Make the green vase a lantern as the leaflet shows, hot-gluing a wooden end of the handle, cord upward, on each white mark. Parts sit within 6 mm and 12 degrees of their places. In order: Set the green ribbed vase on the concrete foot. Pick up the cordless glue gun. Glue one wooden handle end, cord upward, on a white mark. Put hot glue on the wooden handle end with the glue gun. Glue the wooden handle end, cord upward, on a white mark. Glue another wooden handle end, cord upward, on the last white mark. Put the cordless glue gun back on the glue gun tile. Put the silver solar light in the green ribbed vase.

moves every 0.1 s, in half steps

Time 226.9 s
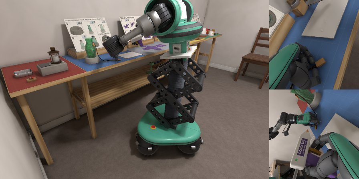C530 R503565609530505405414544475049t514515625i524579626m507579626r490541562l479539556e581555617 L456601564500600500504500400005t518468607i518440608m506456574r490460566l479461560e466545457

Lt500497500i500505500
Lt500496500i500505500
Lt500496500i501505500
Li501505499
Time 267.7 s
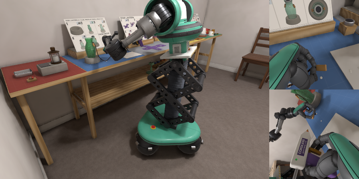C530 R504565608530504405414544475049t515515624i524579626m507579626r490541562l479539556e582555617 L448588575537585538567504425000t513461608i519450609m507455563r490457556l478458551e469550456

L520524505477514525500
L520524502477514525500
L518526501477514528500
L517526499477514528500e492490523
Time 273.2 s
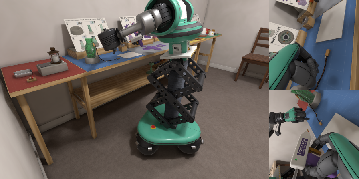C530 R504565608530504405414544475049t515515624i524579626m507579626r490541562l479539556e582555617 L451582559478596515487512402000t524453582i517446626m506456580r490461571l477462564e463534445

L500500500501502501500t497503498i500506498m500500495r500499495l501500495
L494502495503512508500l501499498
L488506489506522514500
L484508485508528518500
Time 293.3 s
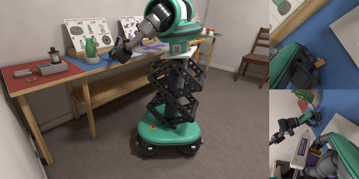C530 R504565608530504405414544475049t515515624i524579626m507579626r490541562l479539556e582555617 L452601568500600500574500432011t517472607i518435607m506457574r490460566l478461560e476558466

Lt500500501
Lt500499500
Lt500498499i500501500
Lt500494499i500504500
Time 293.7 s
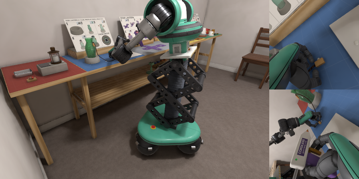C530 R504565608530504405414544475049t515515624i524579626m507579626r490541562l479539556e582555617 L452601568500600500574500432010t517471607i518436607m506457574r490460566l478461560e476558466

hold
Lt500496500i500505500
Li500505500
Lt500499500
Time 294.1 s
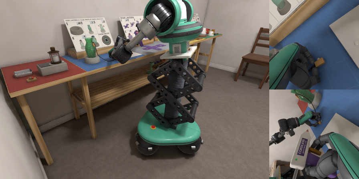C530 R504565608530504405414544475049t515515624i524579626m507579626r490541562l479539556e582555617 L452601569500600500574500432002t517466606i518441608m506457574r490460566l478461560e476558466

Lt500499500i500505500
Lt500497500i500505500
Lt500497500i500505500
Lt500497500i501505500
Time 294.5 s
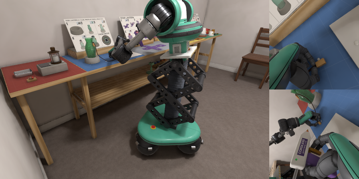C530 R504565608530504405414544475049t515515624i524579626m507579626r490541562l479539556e582555617 L452601569500600500574500432000t517464607i519446608m506457574r490460566l478461560e476558466

Lt500497500i501505499
Lt500496499i501505498
Lt500495499i501506498
Lt500498498i500503498
Lt501491494i502509494m500500498r500500498l501500498
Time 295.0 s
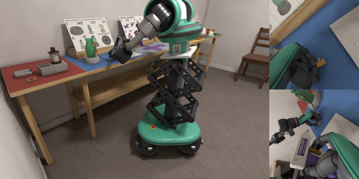C530 R504565608530504405414544475049t515515624i524579626m507579626r490541562l479539556e582555617 L452601569500600500574500432000t518463608i519448609m506457574r490460566l478461560e476558466

Lt502485491i503514490m500500497r500500497
Lt502487493i503512492m500500497l501500497
Lt501488493m500500497r500500497l501500497
Lm500500497r500500497
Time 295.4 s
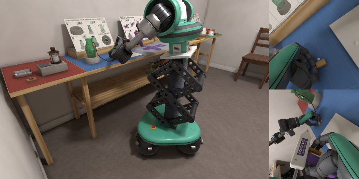C530 R504565608530504405414544475049t515515624i524579626m507579626r490541562l479539556e582555617 L452601568500600500574500432000t518462606i519448608m506457571r490460563l479461557e476558466

Lm500500497r500500497l501500498
Lm500500497r500500497l500500498
Lm500500497l500500498
Lm500500497r500499497l500500498
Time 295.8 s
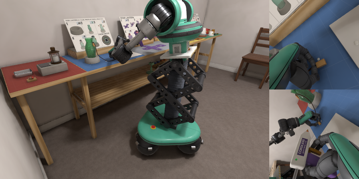C530 R504565608530504405414544475049t515515624i524579626m507579626r490541562l479539556e582555617 L452601568500600500574500432000t518462606i519448608m506457567r490460559l479461554e476558466

Lm500500497l500499498
Lm500500497r500499498
Lm500499498l500499499
Lr499499499l500499499
Lm500499499
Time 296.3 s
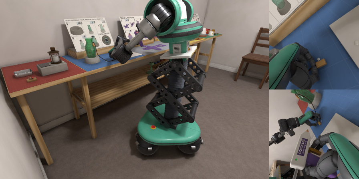C530 R504565608530504405414544475049t515515624i524579626m507579626r490541562l479539556e582555617 L452601569500600500574500432000t518462606i519448608m507456563r490459557l479459552e476558466

L499490501507498493500l500499499
L495480506517496485500r500499499
L492474509525494479500
L492474509529494475500r500499499e499500477
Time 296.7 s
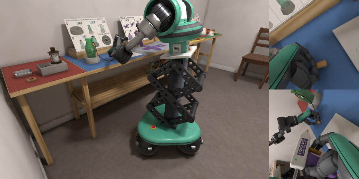C530 R504565608530504405414544475049t515515624i524579626m507579626r490541562l479539556e582555617 L451598570509599510575500434000t518462606i519448608m507455563r490458556l478458551e476559464

L489472509530494474500
L486472506532494475500t501487493i503512492
L485474505532494475500t501488493i502511493
L483474503530494476500t501487493i503512492
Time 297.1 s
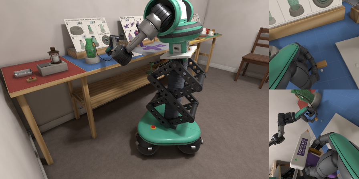C530 R504565608530504405414544475049t515515624i524579626m507579626r490541562l479539556e582555617 L449592573526591532578500438000t518462606i519448608m507455563r490457556l478458551e477559459

L482474502532492478500t501488493i502511493r500499500
L482476499532492478500
L480478495533494476500t501487493i503512492
L479476494533494476500t501488493
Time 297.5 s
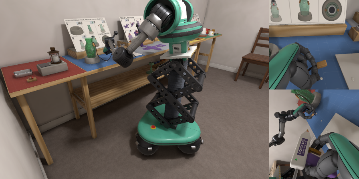C530 R504565608530504405414544475049t515515624i524579626m507579626r490541562l479539556e582555617 L446586573538576552581500442000t518462607i520448608m507455563r490457556l478458551e479561455

L480478492532494478500t501487493
L480478492533494479500t501488493
L480482489532494481500
L483484489528494482500
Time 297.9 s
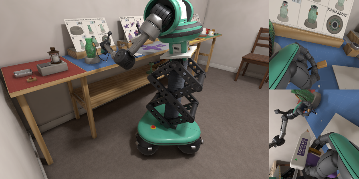C530 R504565608530504405414544475049t515515624i524579626m507579626r490541562l479539556e582555617 L442581572545556569584500445000t518462607i519448608m507455563r490457556l478458551e482563451

L488488492519496488500
Lt501487492
Lt501485491i503514490
Lt502482489i504516488
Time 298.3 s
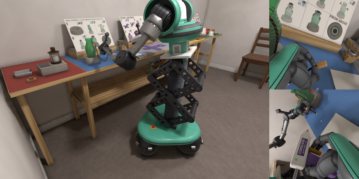C530 R504565608530504405414544475049t515515624i524579626m507579626r490541562l479539556e582555617 L440580571547547575585500447000t518462607i519448608m507455563r490457556l478458551e483564450

Lt502480487i504518486
Lt503479486i505519485
Lt503477483i505522482
L504494501
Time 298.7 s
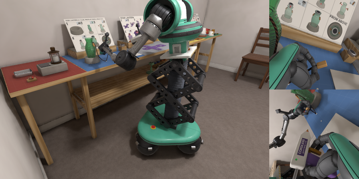C530 R504565608530504405414544475049t515515624i524579626m507579626r490541562l479539556e582555617 L440580571547547575585500447000t518461607i519449608m507455563r490457556l478458551e483564450

L504490504
L506486505
L506482508500500500500
L507480510t503476482
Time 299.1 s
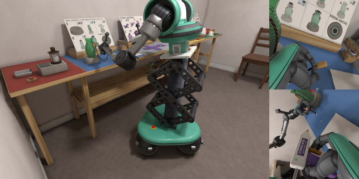C530 R503565608530504405414544475049t515515624i524579626m507579626r490541562l479539556e582555617 L440580572547547574585499447000t518461607i519449608m507455563r490457556l478458551e483564450

L509476511
L509474511
L509472511i505522481
L509470514
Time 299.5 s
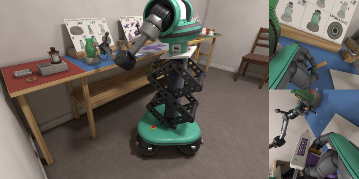C530 R503565608530504405414544475049t515515624i524579626m507579626r490541562l479539556e582555617 L441579572547548574585499447000t517461607i519449608m507455563r490457556l478458551e483564450

hold
L507482507t504476482
hold
hold
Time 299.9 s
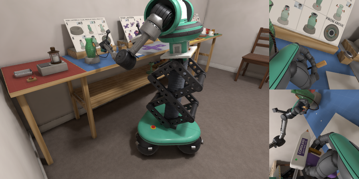C530 R504565609530504405414544475049t515515624i524579626m507579626r490541562l479539556e582555617 L442576574547547575585500447000t517461607i519449608m507455563r490457556l478458551e482563452

hold
L499500499
L499500499
hold
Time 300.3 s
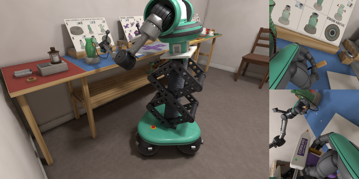C530 R504565608530504405414544475049t515515624i524579626m507579626r490541562l479539556e582555617 L442576573547547575585500447000t517461607i519449608m507455563r490457556l478458551e482563451

L500500497
hold
hold
hold
hold
